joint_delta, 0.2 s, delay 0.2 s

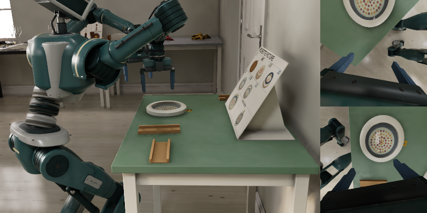R joints -33 128 43 133 -65 72 0, 318 -220 123, 0 -1 -100, 89 -46 0, 110. L joints 123 11 -111 102 -60 72 154, 376 -14 130, 1 0 -100, -96 29 -1, 110. Torso joints 245. Base. Camera -580 -1272 468, 62 72 -29, 75 -66 -4

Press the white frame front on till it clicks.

R537486512522535529512500 L518525508529511511504499 B500500500
